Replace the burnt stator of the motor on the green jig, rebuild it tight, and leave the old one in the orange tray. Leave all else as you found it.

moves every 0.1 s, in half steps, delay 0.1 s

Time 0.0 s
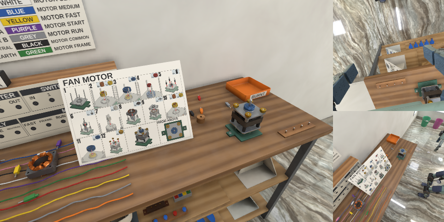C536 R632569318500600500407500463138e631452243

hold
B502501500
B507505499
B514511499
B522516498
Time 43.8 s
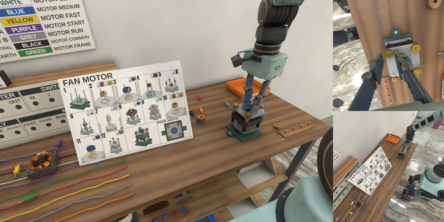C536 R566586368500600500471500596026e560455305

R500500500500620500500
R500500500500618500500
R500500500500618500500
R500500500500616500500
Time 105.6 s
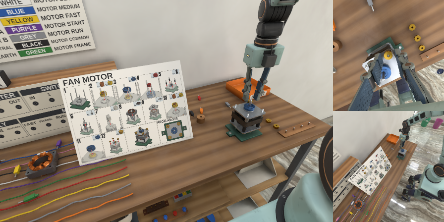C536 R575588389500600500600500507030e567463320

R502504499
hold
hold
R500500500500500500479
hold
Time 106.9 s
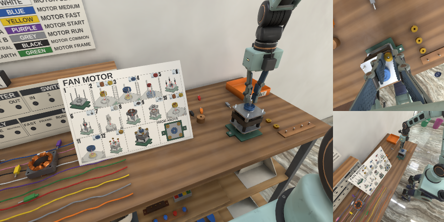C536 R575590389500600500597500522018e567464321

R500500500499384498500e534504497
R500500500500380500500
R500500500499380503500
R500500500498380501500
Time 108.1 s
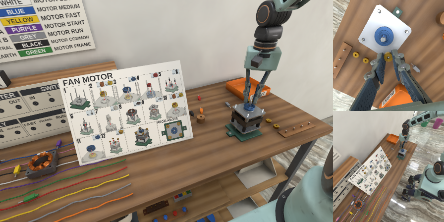C536 R575590389500600500403500524017e589469319

R500500500500380500500
R500500500500380500500e544524497
R500500500498382501500
R502500499498382501500
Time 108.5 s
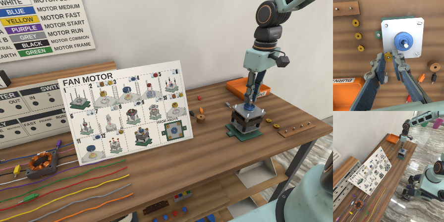C536 R575590389500600500421501438017e598473318

R502500499500384500500e544532497
R500502500500382500500
R500502500498382501500
R500502500498382501500e542538501
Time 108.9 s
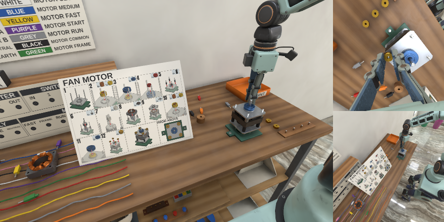C536 R575590389501600500499500400017e607480318

R500502500500384500500
R500502500500384500500
R500502500500394500515e533538502
R500502500500436500508
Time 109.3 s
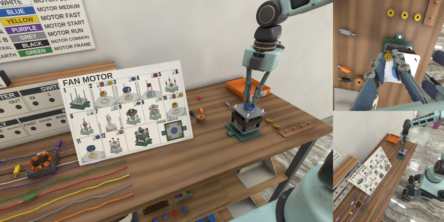C536 R575590389500600500577500436017e615487318

R500502500498476501500
hold
R499498498500508500500
R500488500500550500500
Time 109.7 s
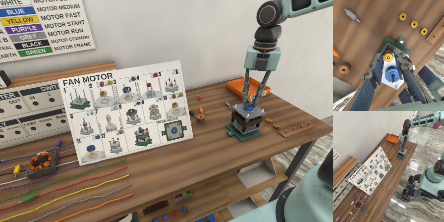C536 R575590389500600500592500461026e618491318

R500478500500596500500
R498480501500614500500e464456490
R500486500500620500500e464460493
R502492499500620500500e461462495
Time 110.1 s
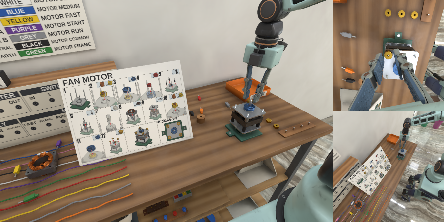C536 R575587389500600500555500416026e612484317

R500496500500618500500e458464499
R498500501500618500500
R500500500500618500500e458470502
R500500500500616500500
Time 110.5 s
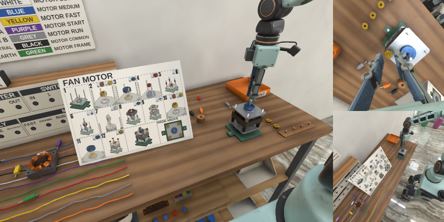C536 R575586389500600500467500406026e603475316

R500500500500620500500
R500498500500618500500e461478502
R500498500500618500500
R502500499500620500500
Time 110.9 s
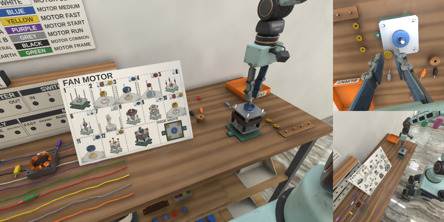C536 R575586389500600500406500466026e594470316

R500500500500620500500e462484504
R500500500500620500500
R501500502500616500500
R500500500500618500500e468492502
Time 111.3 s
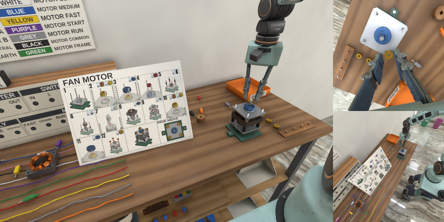C536 R575586389500600500415500553026e585466317

R500498500500620500500
R499500498500618500500
R498500501500618500500
R500500500499620498500e473494503
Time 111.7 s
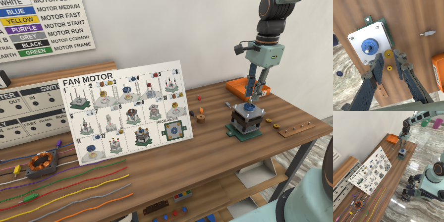C536 R575586389500600500488500599026e578464318

R502500499499618498500
R502500499500618500500
R498500501502616499500
R500500500502616499500
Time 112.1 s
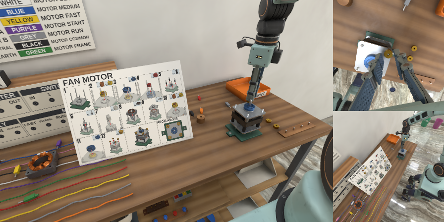C536 R575586389500600500578500563026e570463319

R500502500500606500500
R500516500500566500500
R500528500500524500483e485508517
R500522500e487508513
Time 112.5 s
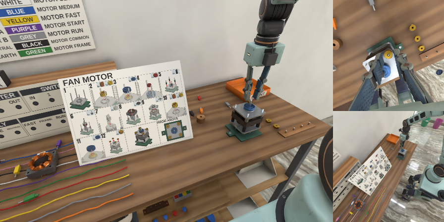C536 R575587389500600500600500508026e566463320

R500506500
R500502500
hold
hold
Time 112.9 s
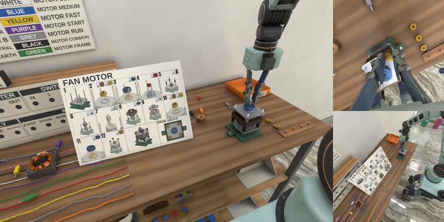C536 R575589389500600500600500506018e564464321

hold
hold
R500502500500448500500
R500502500500398500500
R500502500500380500500
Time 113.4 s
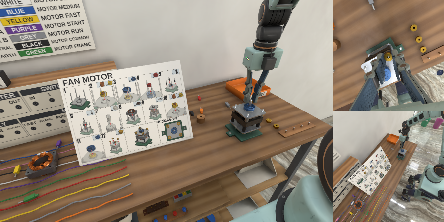C536 R575589389500600500598500520018e565464321

R500502500500380500500e534502497
R500502500500380500500
R500502500500378500500
R500502500500378500500e534506497
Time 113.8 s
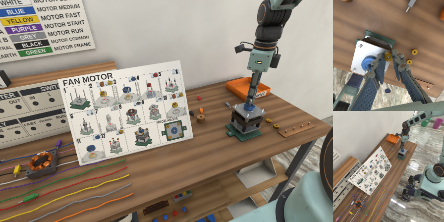C536 R575589389500600500546500589017e571464320

R500502500500380500500
R500502500498382501500
R500502500498382501500e539510498
R500502500500380500500
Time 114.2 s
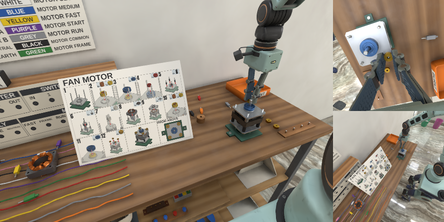C536 R575589389500600500458500591017e578465320

R500502500500380500500
R500502500500382500500e541514497
R500502500500380500500
R500502500498380501500
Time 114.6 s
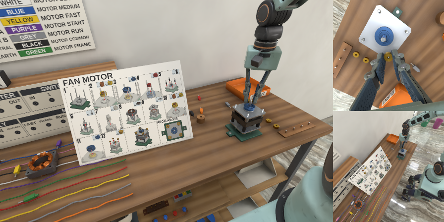C536 R575589389500600500403500524017e586467319

R500502500498380501500e545522499
R500502500500380500500
R500502500500378500500
R500502500500380500500e548528499
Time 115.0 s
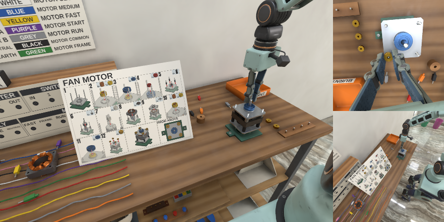C536 R575589389500600500428500430017e597472318

R500502500500382500500
R500502500500380500500
R500502500498378501500e546538500
R500502500498380501500
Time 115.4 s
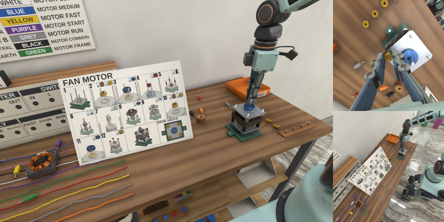C536 R575589389501600500498500400017e604477318

R500502500498380501500
R500502500500384500500e542540501
R500502500500394500515
R500502500498436501508
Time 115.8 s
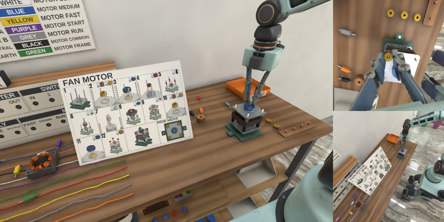C536 R575589389501600500577499436017e613485318

R500502500498476501500
hold
R500498500501508502500
R500488500500550500500
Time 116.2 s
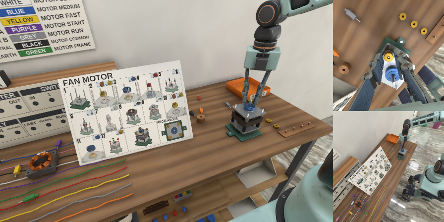C536 R575590389500600499592499461026e615488318

R502480499500596500500e470462491
R500480500502614499500e464458490
R500488500500618500500e459460493
R498494501500620500500e457462497
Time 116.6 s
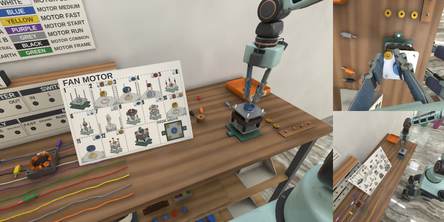C536 R575587388500600500555500416026e610481316

R498496501500620500500
R500498500500618500500
R500500500500616500500e460474501
R500500500500618500500
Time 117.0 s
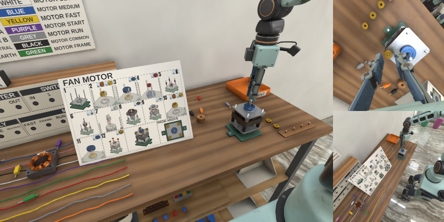C536 R575586389500600500468500405026e600473316

R502500499500618500500
R500500500500618500500e461480502
R500500500500618500500
R501500502500620500500
